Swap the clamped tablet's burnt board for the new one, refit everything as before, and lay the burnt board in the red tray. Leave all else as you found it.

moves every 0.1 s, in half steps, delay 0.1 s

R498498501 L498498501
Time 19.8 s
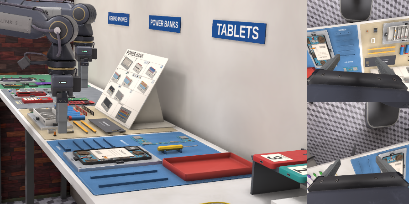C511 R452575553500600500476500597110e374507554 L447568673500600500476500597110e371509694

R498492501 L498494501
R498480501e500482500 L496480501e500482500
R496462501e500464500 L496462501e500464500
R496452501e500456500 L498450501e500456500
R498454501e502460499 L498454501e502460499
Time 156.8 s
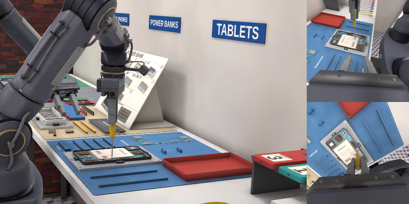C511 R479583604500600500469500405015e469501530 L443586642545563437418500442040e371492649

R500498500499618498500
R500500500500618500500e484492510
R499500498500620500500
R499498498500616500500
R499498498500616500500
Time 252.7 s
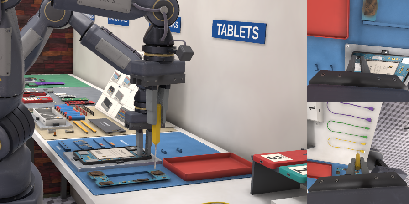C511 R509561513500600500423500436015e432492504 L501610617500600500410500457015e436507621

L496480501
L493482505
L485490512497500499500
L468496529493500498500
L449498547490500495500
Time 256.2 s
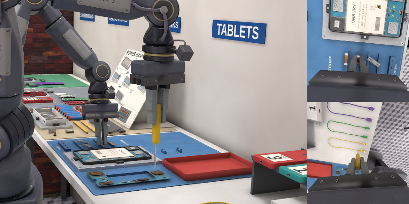C511 R509561514500600500423500436015e432492504 L467612649511597476410500457007e408498652

hold
L498490501
L497480499500502500500
L497470491500510500500
L494468479500520500500
L492478462500534500500
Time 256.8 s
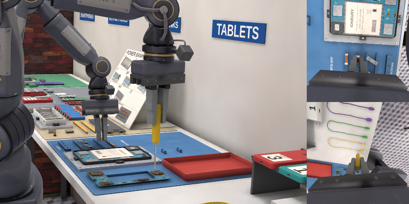C511 R509561514500600500423500436015e432492504 L466607647509597476407500464007e405496650

L490492450500548500500
L488498445500556500500
L486500444500556500500
L486500444498556501500
L486498444498558501500
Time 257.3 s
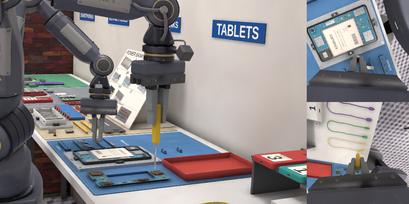C511 R509561514500600500423500436015e432492504 L463606633496597474401499514007e408496648

L488498445499558498500
L486500445499556498500
L486500445500554500500
L486498445500558500500
L488498445500558500500
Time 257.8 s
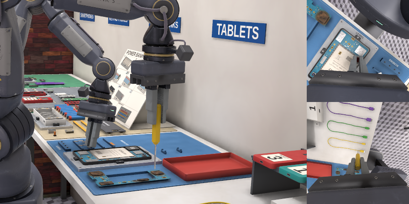C511 R509561513500600500423500436015e432492504 L460606617484597480423500564007e413497645

L490500448498554501500
L492500454498548501500
L490500461500542500500
L493508475499528498500
L495516487499514498500
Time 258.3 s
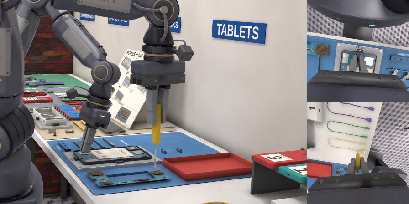C511 R509561513500600500423500436015e432492504 L458607606477597488456500590007e419499640

L497512497
hold
hold
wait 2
L499504503
L499508503
